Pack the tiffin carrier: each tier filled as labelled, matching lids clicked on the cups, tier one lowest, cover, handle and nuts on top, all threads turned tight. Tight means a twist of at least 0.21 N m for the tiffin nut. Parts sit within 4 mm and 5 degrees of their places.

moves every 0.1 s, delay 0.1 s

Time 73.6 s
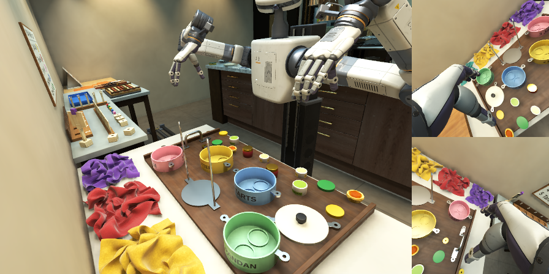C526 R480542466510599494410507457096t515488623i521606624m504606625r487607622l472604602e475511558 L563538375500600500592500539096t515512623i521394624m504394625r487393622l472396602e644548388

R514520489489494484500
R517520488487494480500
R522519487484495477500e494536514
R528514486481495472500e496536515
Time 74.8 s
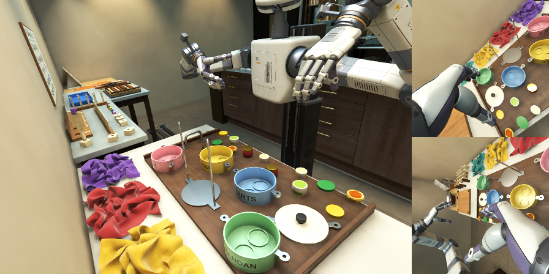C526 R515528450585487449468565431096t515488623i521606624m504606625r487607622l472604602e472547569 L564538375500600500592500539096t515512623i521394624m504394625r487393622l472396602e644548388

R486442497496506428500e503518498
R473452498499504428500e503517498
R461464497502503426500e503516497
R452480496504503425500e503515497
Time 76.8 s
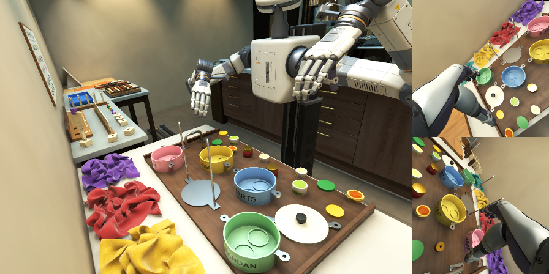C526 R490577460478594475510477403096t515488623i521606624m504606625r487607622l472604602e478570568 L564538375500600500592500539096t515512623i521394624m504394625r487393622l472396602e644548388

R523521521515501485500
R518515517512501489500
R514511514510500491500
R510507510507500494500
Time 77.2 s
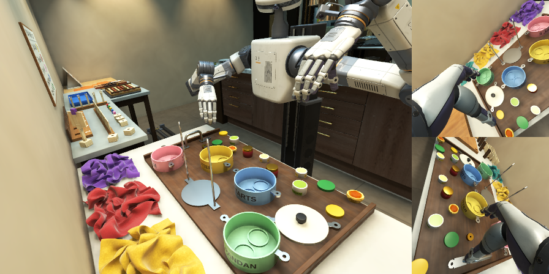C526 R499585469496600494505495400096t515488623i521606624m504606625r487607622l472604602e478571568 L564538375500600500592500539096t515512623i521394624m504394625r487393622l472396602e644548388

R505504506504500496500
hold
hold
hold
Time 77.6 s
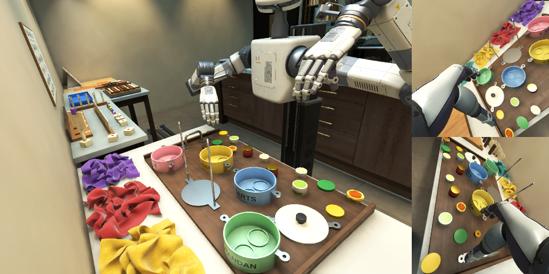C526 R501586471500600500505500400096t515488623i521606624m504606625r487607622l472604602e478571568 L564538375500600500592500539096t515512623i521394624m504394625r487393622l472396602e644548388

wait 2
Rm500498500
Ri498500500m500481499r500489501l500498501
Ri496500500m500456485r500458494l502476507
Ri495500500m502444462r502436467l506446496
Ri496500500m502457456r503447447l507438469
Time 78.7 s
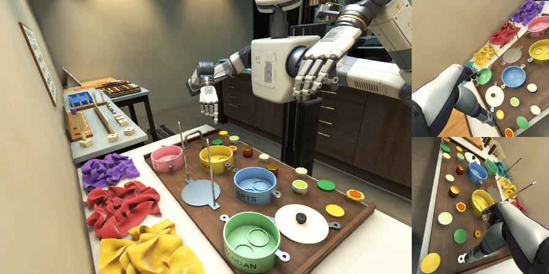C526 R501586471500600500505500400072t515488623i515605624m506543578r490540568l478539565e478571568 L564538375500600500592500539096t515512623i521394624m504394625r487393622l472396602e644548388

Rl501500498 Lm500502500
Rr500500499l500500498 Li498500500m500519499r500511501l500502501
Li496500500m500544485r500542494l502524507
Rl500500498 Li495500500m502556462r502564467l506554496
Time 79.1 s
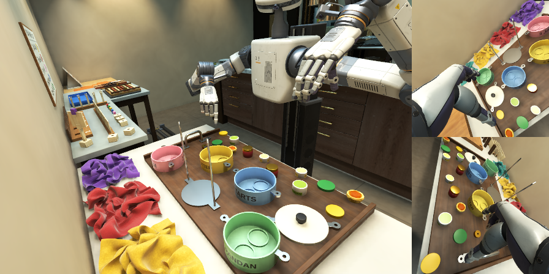C526 R501586471500600500505500400072t515488623i515605624m506544574r490540567l479539562e478571568 L564538375500600500592500539096t515512623i520394624m504405625r487399622l472397603e644548388

Li496500500m502543456r503553448l507562468
Lm502520467r502526452l504540454
Ll502514464
Lm500502493r500500492
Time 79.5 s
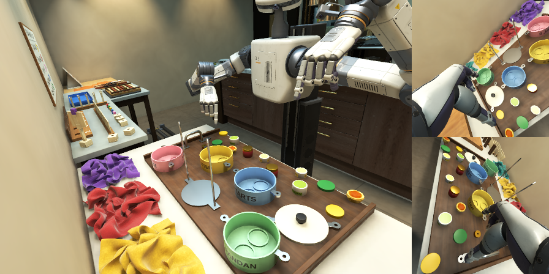C526 R501586471500600500505500400072t515488623i515605624m506544574r490540566l479539560e478571568 L564538375500600500592500539072t515512623i516395624m506456580r490460571l478462570e644548388

Rt500501501i500498501 Lt500499501i500502501m500500495r500499497l501499493
R501502500t500512502i500483500 L502506501500501500500t500488502i500516500
R501506500i500484500 L504516501500502500500t500489501
R500510500t500514501 L508530502500504500500t500486501
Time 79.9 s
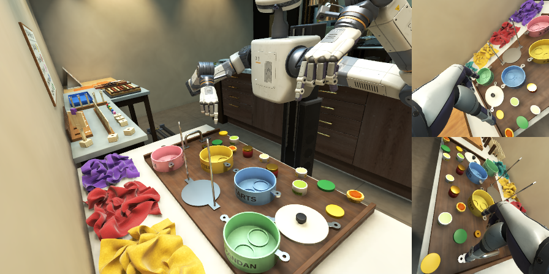C526 R501587471500600500505500400062t515492624i515595626m506544574r490540566l479539560e478571568 L564539375500600500593500538062t515508624i515405626m506457574r490460566l479461560e644548388

R500514500i500494492 L512543503500506500500i500509489
R500519500i500495492 L515551505500507500500i500505492e523538527
R500523500t500501497i500496492 L516553505500508500500t500499497i500504492
R499525500501500501500t500504493i500496492 L515554505500508500500t500496493i500503493
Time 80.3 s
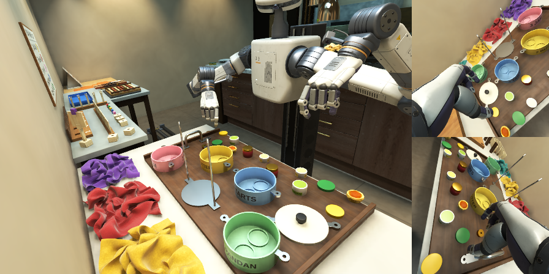C526 R502593471500600500505500400045t515504625i516584617m506544574r490540566l479539560e479574569 L569556377500600500595500531044t515496625i516417616m506457574r490459566l479461559e652558396

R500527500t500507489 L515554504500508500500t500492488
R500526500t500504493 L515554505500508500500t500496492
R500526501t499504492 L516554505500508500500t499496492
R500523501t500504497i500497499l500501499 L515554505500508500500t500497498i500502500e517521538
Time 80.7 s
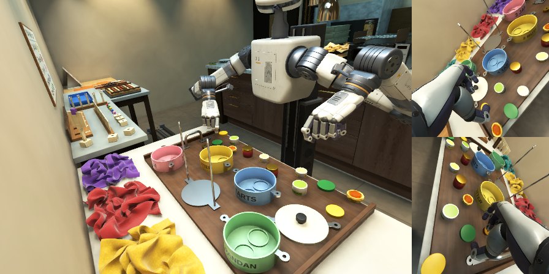C526 R501603471499600501505501400037t516510616i516580611m506544574r490540566l479539560e482578571 L574577379500600500598500520036t516489615i516420610m506457574r490459566l479461559e659572410

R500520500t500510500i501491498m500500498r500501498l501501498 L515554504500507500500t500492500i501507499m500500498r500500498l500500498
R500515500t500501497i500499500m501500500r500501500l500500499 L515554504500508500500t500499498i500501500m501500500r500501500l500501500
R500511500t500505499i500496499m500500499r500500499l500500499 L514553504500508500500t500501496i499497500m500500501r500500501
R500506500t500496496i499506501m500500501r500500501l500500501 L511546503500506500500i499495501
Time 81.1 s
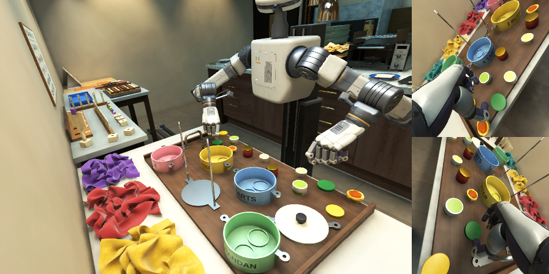C526 R501610471499600501505501400028t515516613i516576610m506544573r490541565l479539559e484582573 L580599381500600500600500509029t515484613i516424610m506457573r490460565l478461559e664579424

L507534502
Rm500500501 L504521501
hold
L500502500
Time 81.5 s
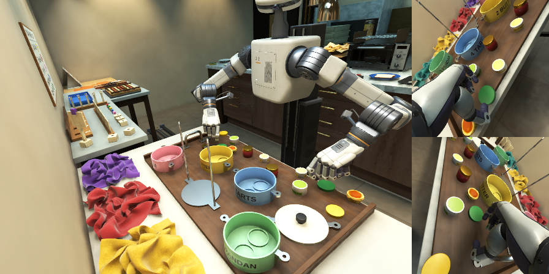C526 R501611471499600501505501400034t515513610i515580610m506544574r490541566l478539560e485583574 L583611382500600500600500505034t515487609i515420611m506456575r490460566l478462559e665583432

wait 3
R500500499 L500501500
R502498493 L500508500
R504496486 L500516500500501500500
R508495477 L500520499
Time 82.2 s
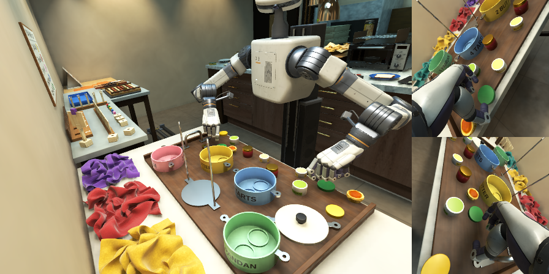C526 R502611471499600500505501400034t515513610i515581610m506544574r490541566l478539560e484583573 L583612382500600500600500506034t515487609i515420611m506456575r490460566l478462559e665584433

R509496472 L500518499
R508501476 L500511499
R505506485
R502506493499500499500 L501502501
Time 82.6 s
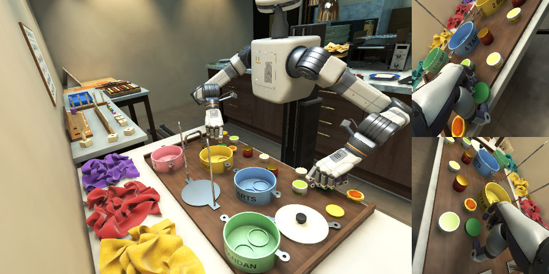C526 R505610461499600501505501400034t515513610i515581610m506544574r490541566l478539560e484583562 L583619381500600500600500505034t515487609i515420610m506456575r490460566l478462559e665586434

hold
hold
hold
hold
hold
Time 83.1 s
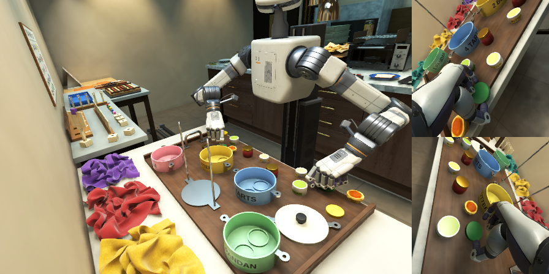C526 R505611460500600500505500400034t515513610i515581610m506544574r490541566l478539560e485584561 L583619381499600500600501505034t515487609i515420610m506456575r490460566l478462559e665586435

R499500500
hold
Li500500501
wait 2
R500508499 Lt501494497i501505498
R500516499 L501503500
R501520499 Li501505498
R501518499 L500502500t500501500i500500501
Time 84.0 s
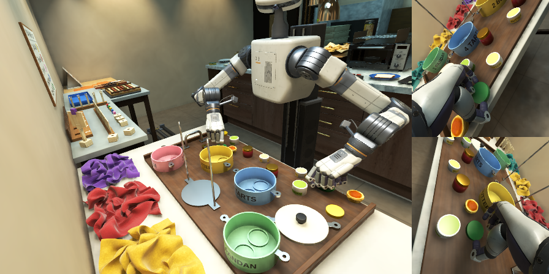C526 R505614459500600500505500400034t515513610i515581610m506544574r490541566l478539560e486585562 L583619382500600500600500505029t516483607i516422609m506456575r490460566l478462559e665586435

R501511499 L500502500t500500501i500502501m500500497r500500498l501499498
R500505500 Lr500500497
Lt500496499i501503499m500500497l501500497
Lm500500497r500500497l500500497
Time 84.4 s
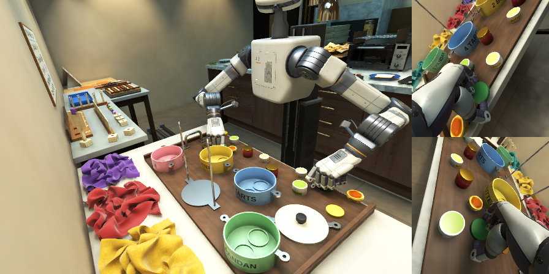C526 R505618459500600500505500400034t515513610i515580610m506544574r490541566l478539560e487587562 L583619381500600500600500505029t516484608i516423608m506456572r490460565l479461558e665586435

L501498500m500500497r500500497
L500493500i500504499m500500497l500499498
L498486499m500500497r500499498
L494480499t500497499
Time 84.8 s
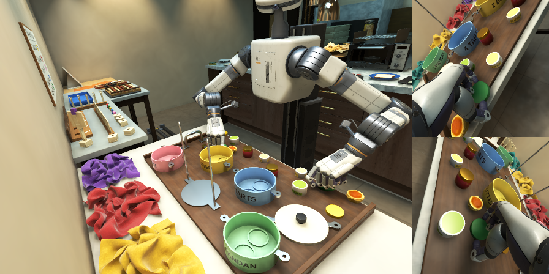C526 R505618459500600500505500400034t515513609i515581610m506544574r490541566l478539560e487587562 L583618382500600500600500505028t516483607i516423608m506456569r490460561l479461555e665586434

Ri500499500 L482477498
L469477496
L458482495
L455489494
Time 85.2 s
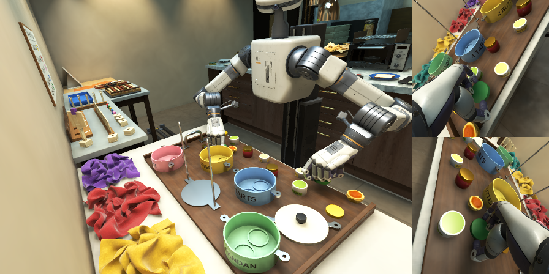C526 R505618459500600500505500400034t515513609i515580610m506544574r490541566l478539560e487587562 L577610381500600500600500505028t516482607i516423608m506456567r490459560l479460554e663584427

L463495495e482492468
L473497497e487493477
L487498499e494496489
R500501500
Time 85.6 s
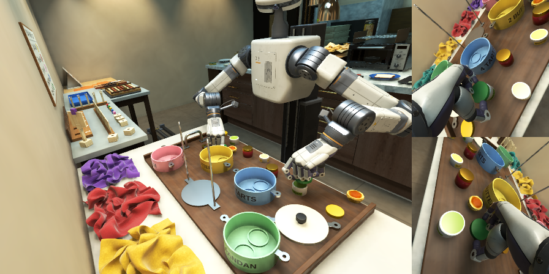C526 R505618459500600500505500400034t515513609i515580610m506544574r490541566l478539560e487587562 L562607378501600500600499505028t516482607i516423608m506456567r490459560l479460554e656581413

Ri500500501
hold
hold
R500502500t501505497i501496497 L500508500
R500503500 L500514500
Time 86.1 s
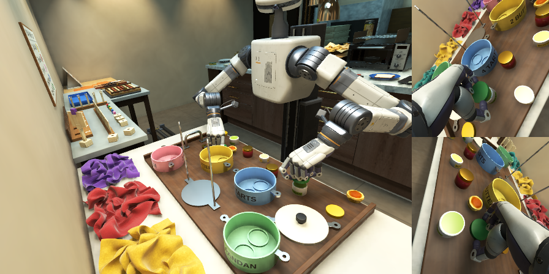C526 R505618459500600500505500400033t515513610i515579611m506544574r490541566l478539560e487587562 L561607378500600500600500505028t516482607i516423608m506456567r490459560l479460554e655580412

R500504500 L501516500
Rt500500501i500501500 L501513500
Rt500501501i500499501m500500498r500500498l500500498 L500508500
Rm500500497r500500497
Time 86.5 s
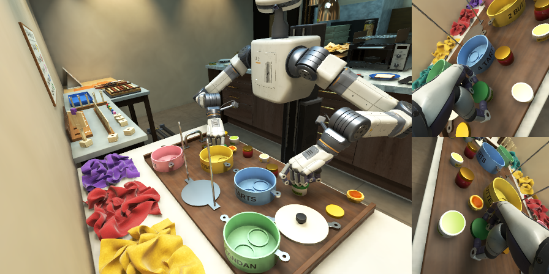C526 R505619459500600500505500400029t516517607i516578608m506544574r490541566l478539560e487588562 L561612378500600500600500505028t516482607i516423608m506456567r490459560l479460554e656582414

R499502500t500503499i500496499m500500497l501500497
Rm500500497r500500497
R499499501m500500497r500500497l501501498
R500493501
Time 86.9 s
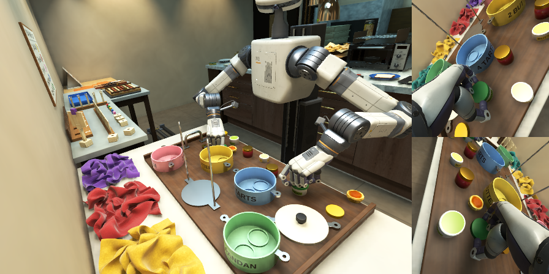C526 R505619459500600500505500400029t516517607i516577608m506544570r490540563l479539557e487587562 L561613378500600500600500505028t516482607i516423608m506456567r490459560l479460554e656582414

R503483502m500500498r500501498l500501498
R509475503
R523473510
R535477516
